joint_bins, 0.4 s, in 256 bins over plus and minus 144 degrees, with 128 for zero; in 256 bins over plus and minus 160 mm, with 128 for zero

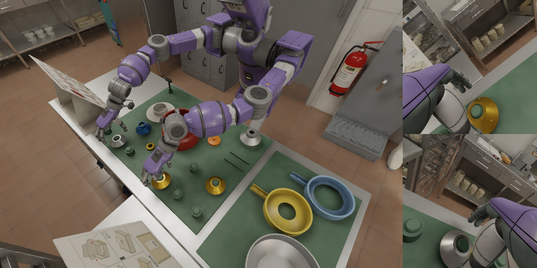R joints 124 28 -103 51 76 -52 41, 749 -242 927, 1 0 -100, 98 -18 1, 87, tips 15 -4 124, 24 97 126, 6 97 125, -10 40 66. L joints 118 11 -86 44 66 -58 33, 748 62 934, 0 0 -100, -100 10 0, 87, tips 15 4 124, 24 -97 125, 6 -97 125, -10 -40 66. Torso joints 377. Base. Camera 892 434 1585, -46 -44 -77, -66 75 -4

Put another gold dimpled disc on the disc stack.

128 128 128 128 128 128 128 232 128 128 128 128 128 128 128 128 128 128 128 128 128 128 128 127 128 128 128 230 128 128 128 128 128 128 128 128 128 128 128 128 128 128 128 128
